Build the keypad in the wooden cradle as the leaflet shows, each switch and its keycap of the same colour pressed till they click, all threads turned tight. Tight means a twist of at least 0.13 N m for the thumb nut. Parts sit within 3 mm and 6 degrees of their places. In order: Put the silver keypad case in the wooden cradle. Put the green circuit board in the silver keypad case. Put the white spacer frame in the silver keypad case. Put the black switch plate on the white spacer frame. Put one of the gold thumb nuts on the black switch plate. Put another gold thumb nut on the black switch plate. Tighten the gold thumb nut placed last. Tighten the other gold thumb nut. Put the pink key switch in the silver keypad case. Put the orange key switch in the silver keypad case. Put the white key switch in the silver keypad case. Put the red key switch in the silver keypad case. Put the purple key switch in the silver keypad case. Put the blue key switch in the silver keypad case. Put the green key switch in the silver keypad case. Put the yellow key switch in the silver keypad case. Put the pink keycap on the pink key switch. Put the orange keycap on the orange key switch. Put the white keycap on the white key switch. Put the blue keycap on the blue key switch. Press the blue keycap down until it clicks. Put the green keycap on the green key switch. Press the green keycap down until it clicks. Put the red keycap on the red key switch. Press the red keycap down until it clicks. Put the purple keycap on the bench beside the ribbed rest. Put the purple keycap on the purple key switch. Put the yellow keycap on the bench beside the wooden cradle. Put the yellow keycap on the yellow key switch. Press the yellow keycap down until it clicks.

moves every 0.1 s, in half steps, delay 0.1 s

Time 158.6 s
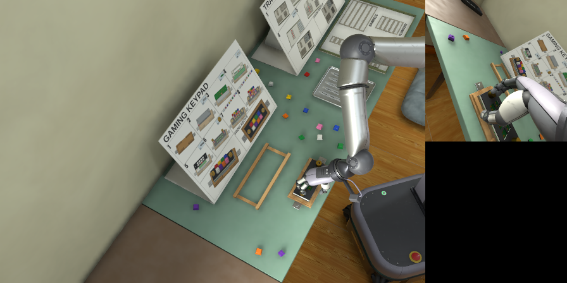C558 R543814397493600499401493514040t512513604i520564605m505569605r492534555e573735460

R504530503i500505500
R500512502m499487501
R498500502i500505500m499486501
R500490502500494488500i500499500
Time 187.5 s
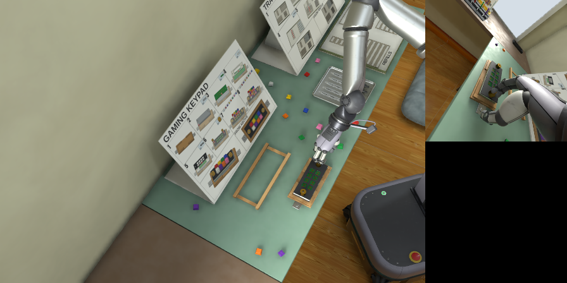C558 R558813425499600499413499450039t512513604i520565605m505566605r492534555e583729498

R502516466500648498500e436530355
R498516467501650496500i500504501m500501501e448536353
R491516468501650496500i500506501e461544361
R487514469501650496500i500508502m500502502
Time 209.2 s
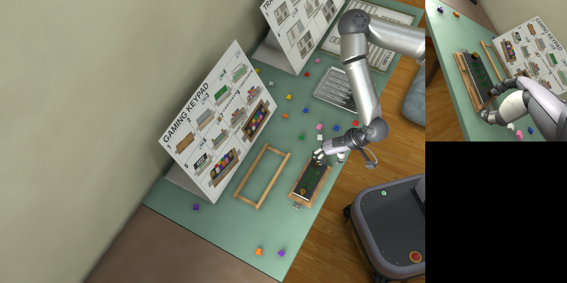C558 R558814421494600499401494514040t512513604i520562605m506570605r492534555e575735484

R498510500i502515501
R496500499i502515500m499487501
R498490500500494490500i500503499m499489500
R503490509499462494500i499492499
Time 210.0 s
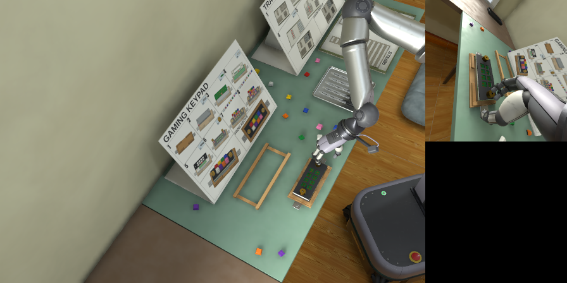C558 R557812425501600500407501462038t512513604i520566606m505561605r492534555e583733501

R489500518500392500500
R488498510498426502500m500502500
R491496503498462502500
hold
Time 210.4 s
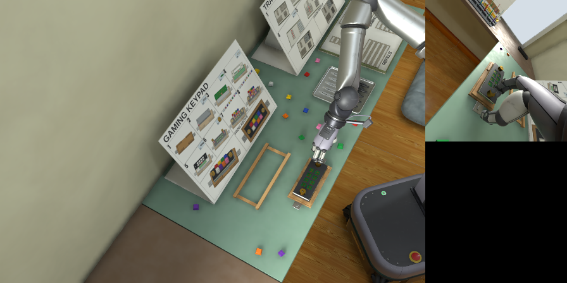C558 R555812428500600500437500423040t512513604i520566605m506566605r492534555e589730507

hold
hold
hold
R502508498
R505514497
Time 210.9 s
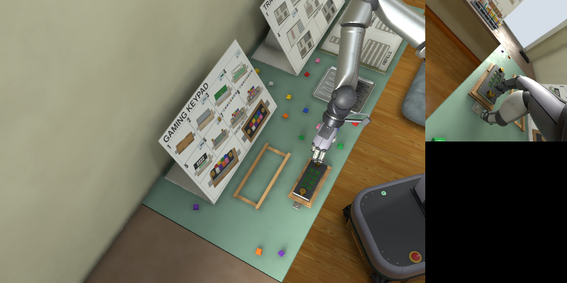C558 R555812428500600500438500422040t512513604i520566605m505566605r492534555e589730507

R504518499
R504520501
R503530505
R505540507502504498500
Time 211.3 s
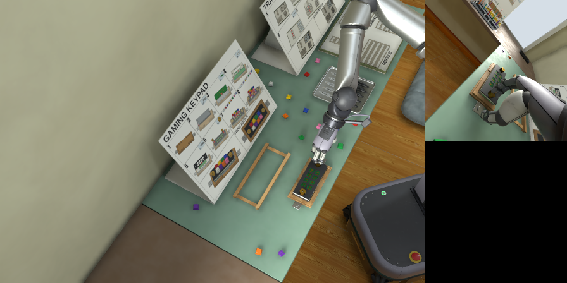C558 R555814427499600499438499422039t512513604i520565605m505565605r492534555e588731507

R507542505503516496500
R512540502505532495500i501501501m500501501
R513540498505544493500
R513540496508550491500m500500502e473536481
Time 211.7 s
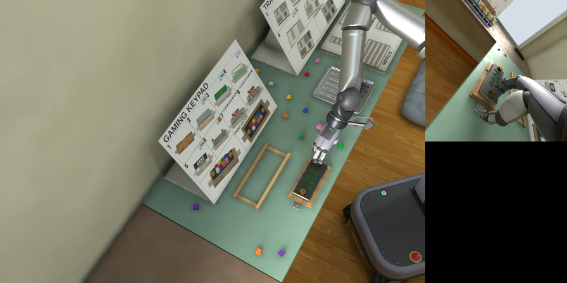C558 R556814427496600496427495432040t512513604i520565604m505567604r492534555e588737510

R511540494508550491500m500499502
R511540494508550489500i500502502m500498502
R512540492506550489500i500503502
R512540492506550489500i501505502m500497502
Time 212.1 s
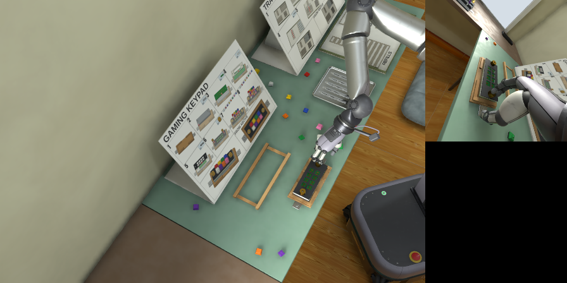C558 R557814425495600497410494457039t512513604i520562605m505568605r492534555e584739505

R512540492506550489500i501506502
R512540492506550487500i501507502m500495502
R510540490504550487500i501508502m499494502
R508540489504548487500i502509501
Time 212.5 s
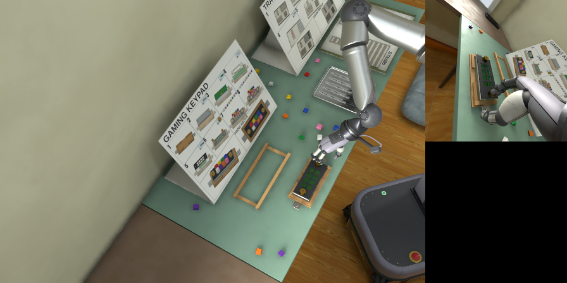C558 R558814423494600498401494486039t512513604i519561605m506570605r492534555e578739496

R508542489504548487500i502511501m499491501e470526438
R508542489502546486500i503512501
R507540493502534486500i503513501m498489501
Ri503514501m498488501
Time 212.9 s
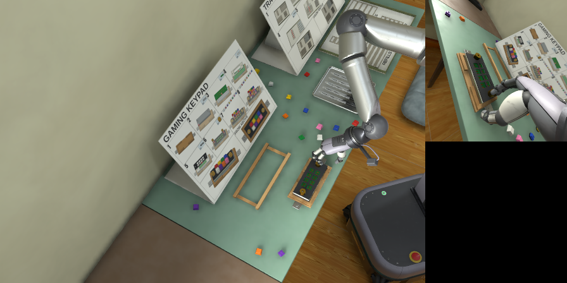C558 R558814421494600499401494512040t512513604i519561605m506572605r492534555e574740487

Rm498486501
Ri504515500m498485500
Ri504515500m498484500
R504538501i504516500m498482499
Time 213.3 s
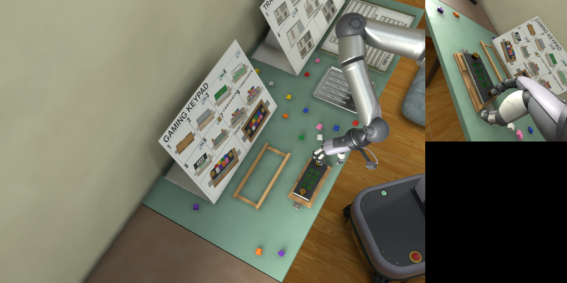C558 R559814421494600500401494514041t512513604i519563605m506572605r492534555e574740486

R502524500m498482500
R502510500m498482500
R502496500i498494500m499482500
R504488501i497490500
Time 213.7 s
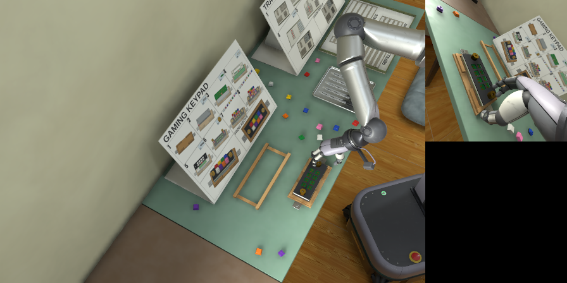C558 R557813421497600500401497514044t512513604i522576605m504564606r492534555e574740486

R506480501i498490500
R502470498m501504500
R500474498m501512500
R500480498m501512500
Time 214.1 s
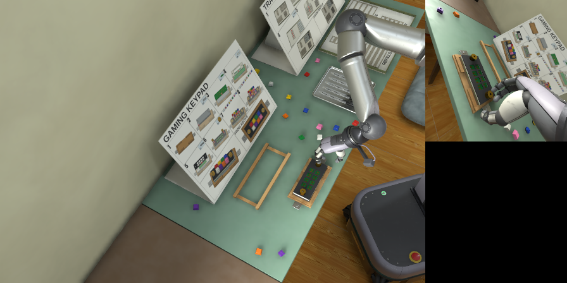C558 R558809421500600500401500514036t512513604i520566605m505558605r492534555e575737488

R500488498
Rm500503500
hold
hold
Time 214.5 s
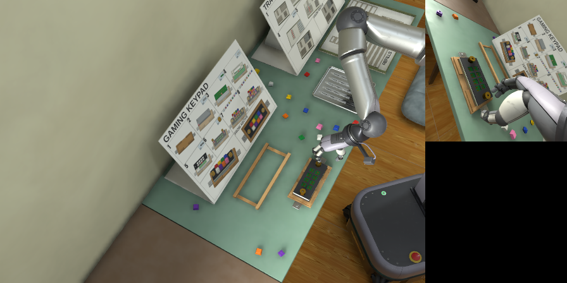C558 R558808421500600500401500515040t512513604i520566605m505565605r492534555e576736488

Rt500499500i499501500
Rt500494501i498506501m500492497
Rt500486501i496515501m499479484
Rt500480500i495519499m500474468
Rt501482498i495515497m501482464
Ri496508497m501492475
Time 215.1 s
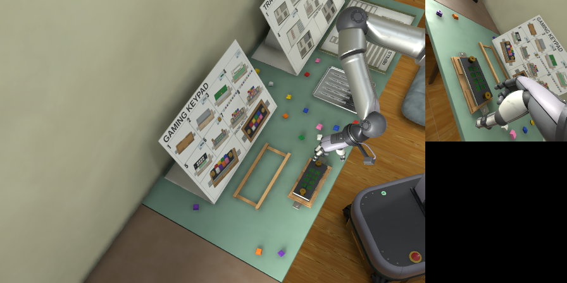C558 R558808421500600500401500515055t512494604i515586605m505538574r492534555e576736488

hold
Rm500499496
hold
R503500509t500507501i500494498
R503500527t500511498i500488491
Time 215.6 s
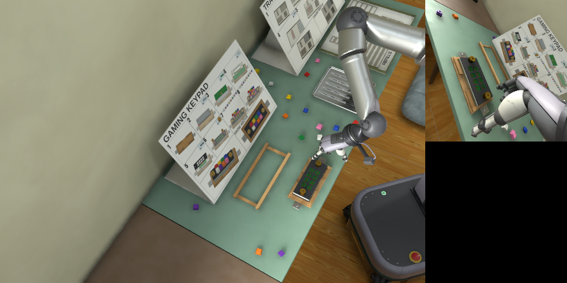C558 R558808421500600500401500515059t513489603i513586605m505536563r492534555e576736488

R497498552t500512494i500488490e522508559
R487498577500504500500t499513488i500490488e535514579
R473498597500506500500t500511488i501490493
R463500611500508500500t500511492i501490496
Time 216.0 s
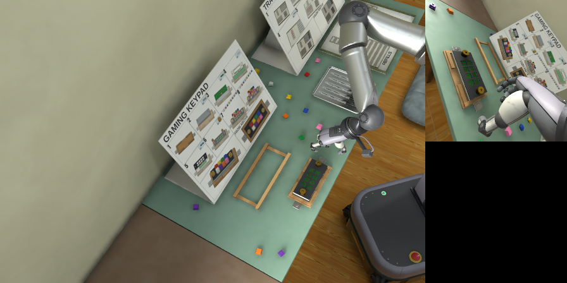C558 R556808431500600500401500516033t513506596i513569593m505536562r492534555e581738501

R463500607500508500500t501510496i501490499
R470500594500508500500t501511499i501489500
R478500579502506500500t501510500i500495500
R483500574502506500500i501495500
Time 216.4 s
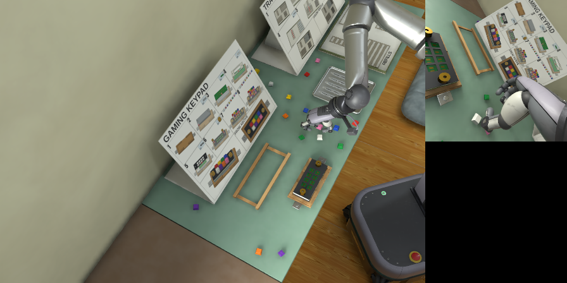C558 R550808450500600499402501520014t514519590i514556592m505536562r492534555e593742517

R487498573502506500500t501505500
R493498576500506500500t500495499
R497498579500506500500t500498499i501495498m500500498r500500498
R499500579t500501500i500499500m500501500r499500500
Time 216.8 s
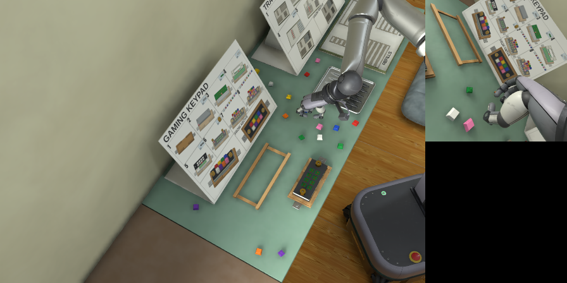C558 R548808463500600499403501523010t514522590i515553591m505536562r492534555e604747526

R503500580502506500500r500500501
R507500578t500504500i499502501m500500501r500500501
R511500579502506500500t500501499i500499499
R513500577500506500500t500501500i500501500
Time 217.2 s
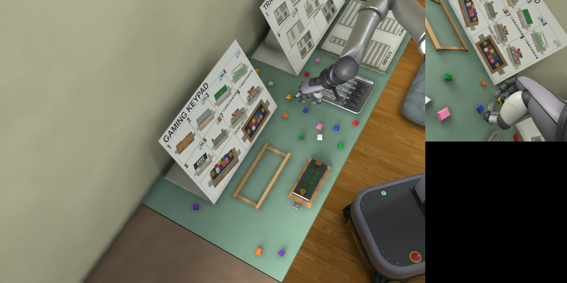C558 R548808476500600500403500526007t514525590i515552591m505537562r492534556e615753531

R515498576500506500500
R520498572e580542510
R524500571502504500500e580540506
R527500570502506500500
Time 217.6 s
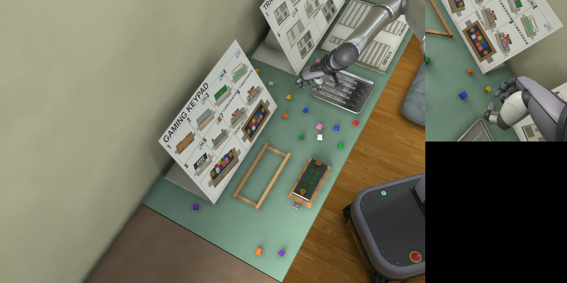C558 R551808489500600499404500529006t514525590i515553591m505536562r492534555e629763535

R532498576500508500500
R544498589500508500500
R551500604500510500500
R548500612502510500500
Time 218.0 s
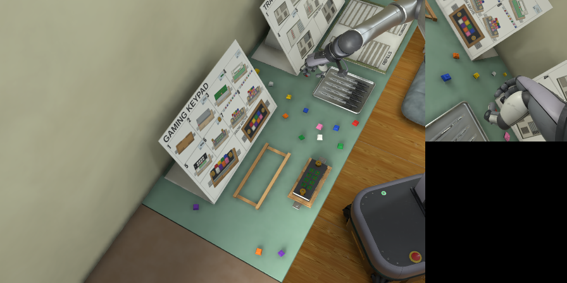C558 R558808506500600499406500533007t514525590i515553591m505536562r492534555e650772533

R535504614502510500500
R520514611502508500500
R510528595
R505544568e518510491
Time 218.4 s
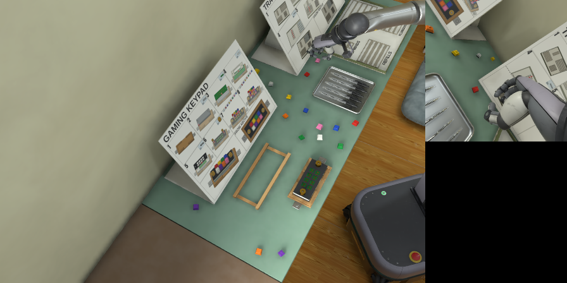C558 R564809523500600500407500538007t514525590i515553591m505536562r492534555e659774531

R502550537500502500500e509512493
R500544514
R500530502
hold
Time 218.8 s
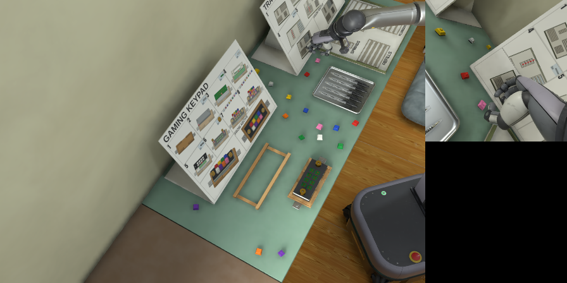C558 R564818533500600499408500539007t514525590i515553591m505536562r492534555e661776529

R500504498
hold
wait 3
R496498497
hold
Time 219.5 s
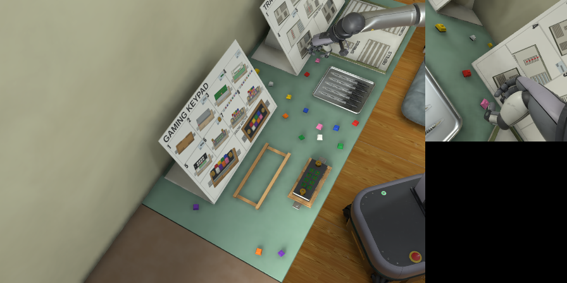C558 R565819533500600499408500539007t514525590i515553591m505536562r492534555e661776529

hold
hold
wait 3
R503506496
R505512495
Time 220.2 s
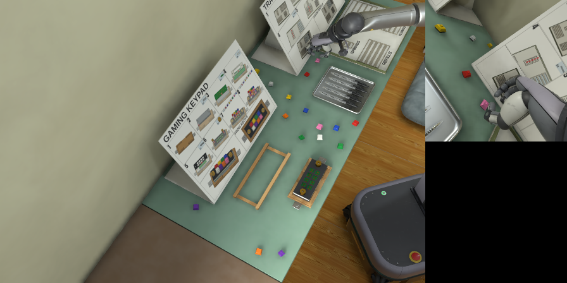C558 R564819533500600499408500539007t514525590i515553591m505536562r492534555e661776529

R505518495
R503518496
R500514498
R498510498
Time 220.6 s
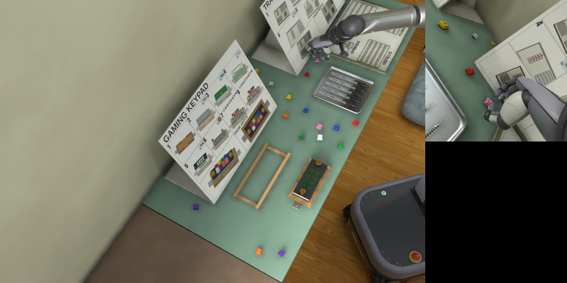C558 R565822532500600500408500539007t514525590i515553591m505536562r492534555e662776529

hold
hold
hold
Rt500503500i500496500
Rt500504500
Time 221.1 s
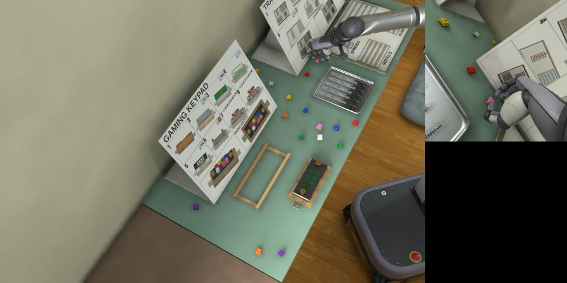C558 R565823532500600499408500539006t514526590i515553591m505536562r492534555e662776529

Ri500495500
Rt500503500i500495500
Ri500495500
Rt500503500i501495500
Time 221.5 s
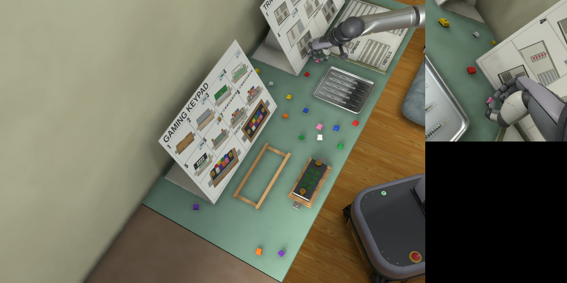C558 R565823532500600499408500539000t514529591i515548592m505536562r492534555e662776529

Rt500503500i501496500
Rt500504500
Rt500500499i500499500
Rt500502498i500497498r500500499
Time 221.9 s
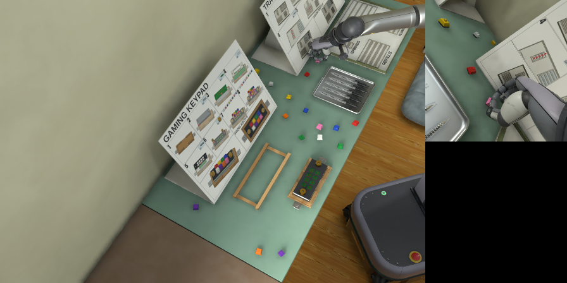C558 R565823532500600499408500539000t514532591i516544592m505536562r492534555e662776529

Rt501504497i501495496m500500497r500500497
Rt501506497i501494496
hold
Rm500500497r500500498
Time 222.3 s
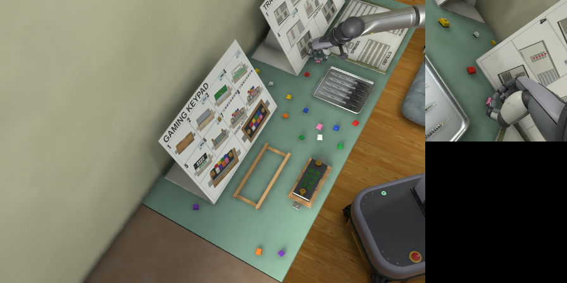C558 R565823532500600499408500539000t514531590i516544592m505536560r492534553e662776529

R500496498r500500498
R500480498m500500497r500500498
R499460494
R496434477m500500497r500500498e491494505
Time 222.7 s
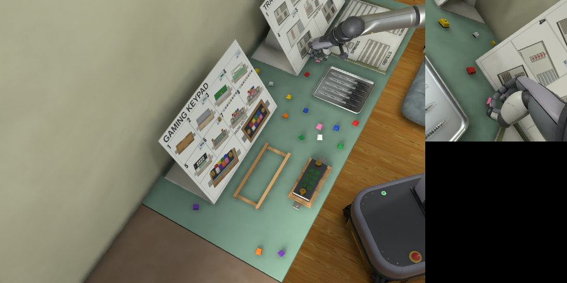C558 R565822532500600499408500539000t514531591i516544592m505536557r492534551e662776529

R492420452500502500500e481494507
R488434417500504500500e468494511
R482460389502506498500m500501498r500501498
R466484379502506498500
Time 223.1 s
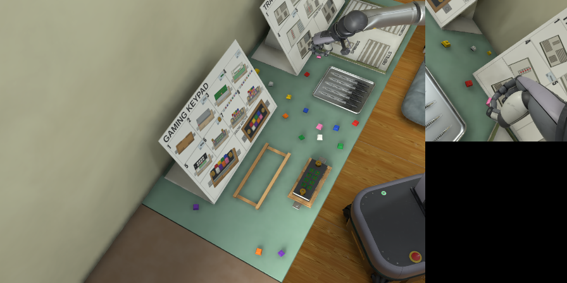C558 R563809523500600499409500541000t514531591i516544592m505537554r492534549e657774531

R453494384500506500500
R452500402
R459500418r500501499
R470500426500502500500
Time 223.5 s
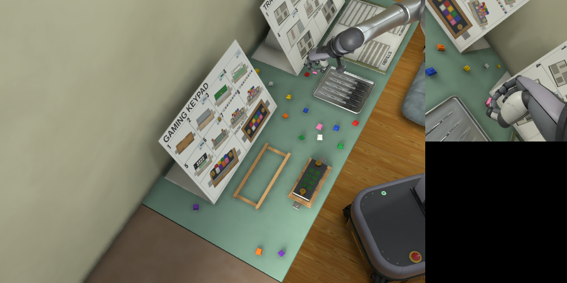C558 R556808504500600500410500544000t514531591i516544592m505537553r492535547e639768535

R474498429
R478498427500504500500
R482498426
R485498424
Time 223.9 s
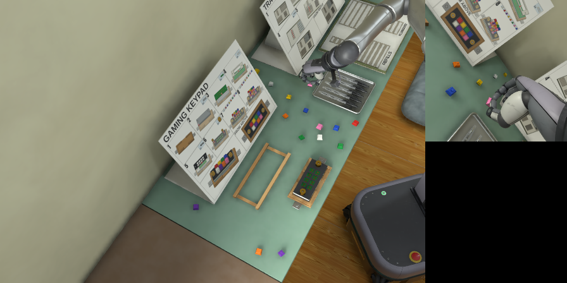C558 R551808491500600500411500545000t514531591i516544592m505537553r492536547e624760534

R487500423500502500500
R493500422
R499500423500502500500
R503498421498502500500
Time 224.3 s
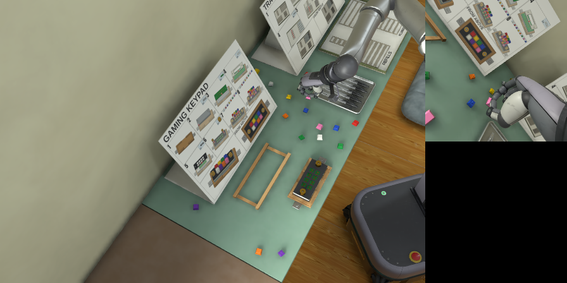C558 R549808479500600500411500546000t514531591i516544592m505537553r492536547e613752531

R506498420498504500500
R513498403
R522498384500504500500
R522498372500504500500
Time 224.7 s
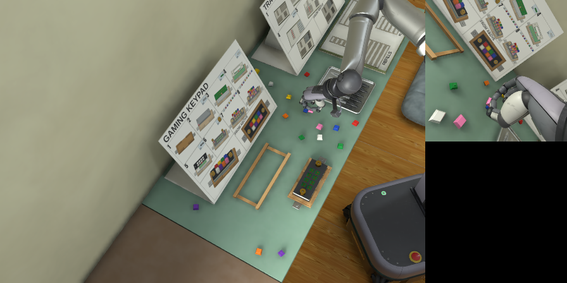C558 R550808465500600500412500548000t514531591i516544592m505537553r492536547e598743522

R516498369500506500500e407470379
R502500368500506500500e418484372
R494500369
R488500370500504500500
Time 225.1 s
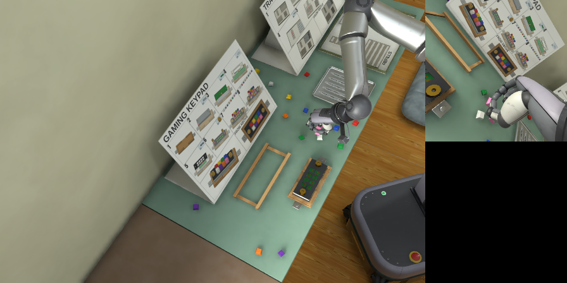C558 R552808440500600500414500551000t514531591i516544592m505537553r492536547e578737495

R489502376
R491512397498502500500
R493524422
R496528453
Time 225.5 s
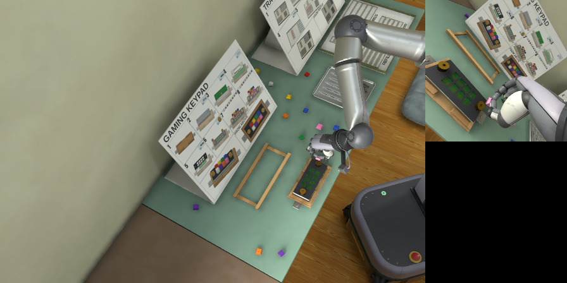C558 R550809421500600500415500553000t514531591i516544592m505537553r492536547e573737479

R498528477
R501518494
hold
hold
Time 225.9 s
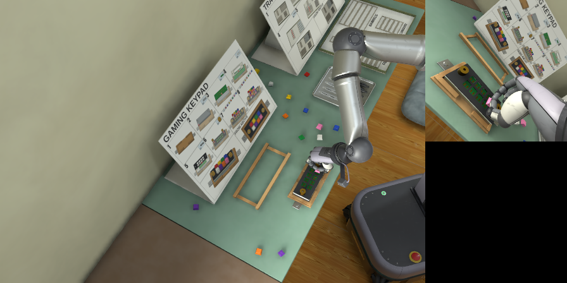C558 R549814415500600500415500553000t514531591i516544592m505537553r492536547e571740472

hold
hold
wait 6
R504502499500514500500
R505504497500526500500
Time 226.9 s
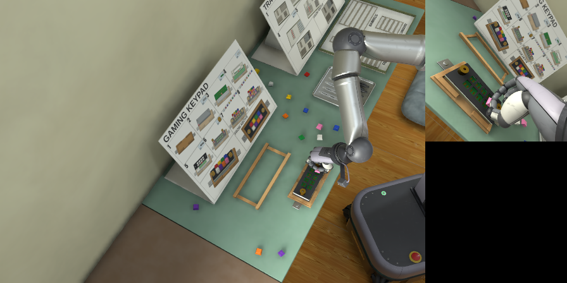C558 R549814415500600500415500553000t514531591i516544592m505537553r492536547e571740472

R503508496502524500500
R501510496
R502508498
R502506500e498512502
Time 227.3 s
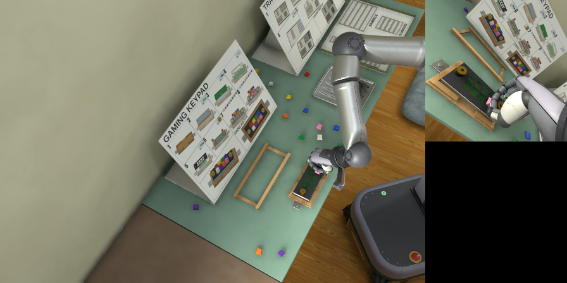C558 R549816415500600500422500563000t514531591i516544592m505537553r492536547e571741469

R502504500
R500504500
hold
hold
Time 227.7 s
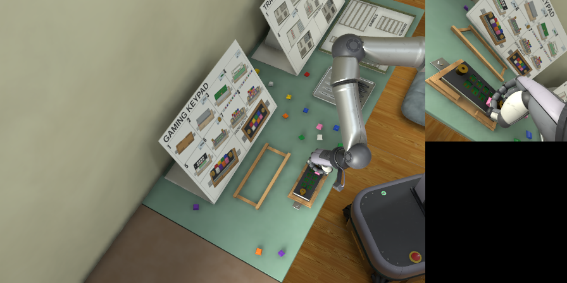C558 R549817415500600500422500563000t514531591i516544592m505537553r492536547e571743469

hold
R502504500
R502506500
R502510498
R502512498
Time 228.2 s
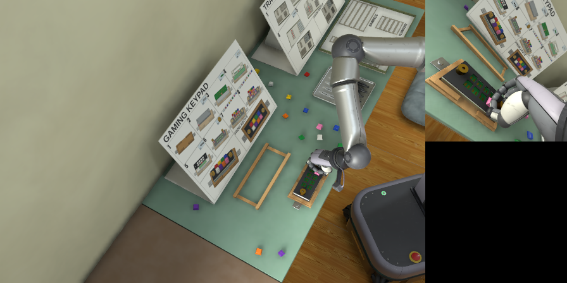C558 R549818415500600500422500563000t514531590i516544592m505537553r492536547e571743469

R502514498
R502516498
R502516500
R502514500
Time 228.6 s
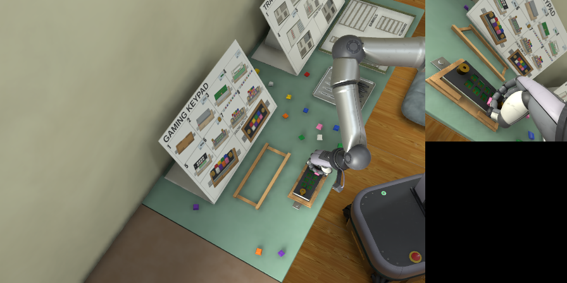C558 R549818415499600500422499563000t514532589i516544591m505537553r492536547e571744469

hold
hold
R502506500t501503499i500497499
R502500500t500501500i500499500
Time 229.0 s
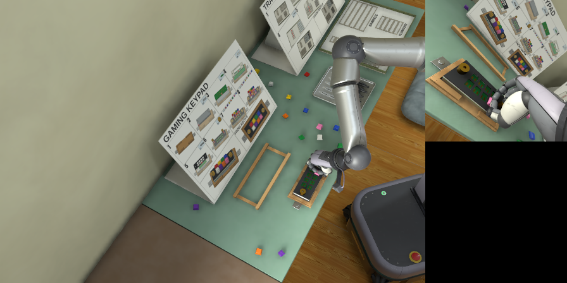C558 R549818415499600500422499563000t514531589i516544591m505537553r492536547e570744469

R502490500t500498500i500502500
R502478500t500497500i500503500
R502464502t500495500i500505500
R499456508i499507500m500499504r500499504
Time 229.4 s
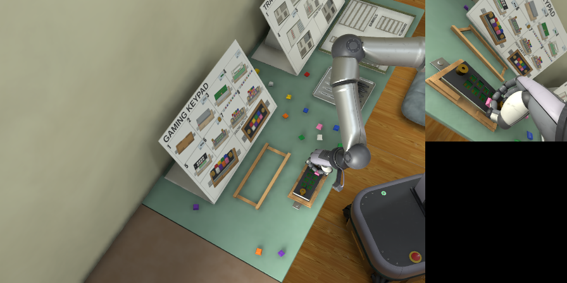C558 R549816415500600500422500563001t514529589i516547591m505537553r492536547e571742470

R490456533500504500500t501498501m500498506r500498505
R481458562500508500500m500499507r500498506
R470470590500512500500m500500505r500499505
R466484606500514500500m500501504
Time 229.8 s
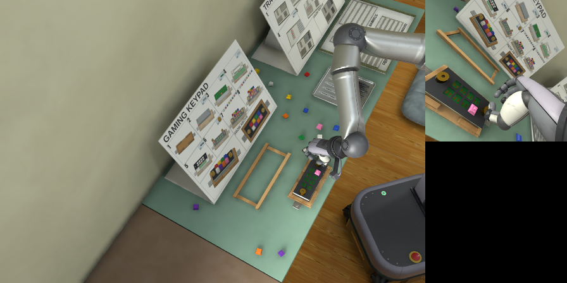C558 R546808424500600500425500566005t515526590i515552591m505536560r492534553e573737479

R462496615500514500500r500500502e528504598
R464498616500514500500e532510597
R464500618500514500500r500500501
R464498616500514500500
